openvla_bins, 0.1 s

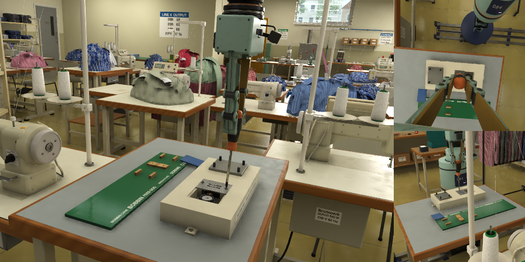R 88 -22 767, -6 96 28, -42 23 -87, 32. Base. Camera 417, 5 -96 -28

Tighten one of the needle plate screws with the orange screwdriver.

127 125 128 129 106 120 0 128 128 128
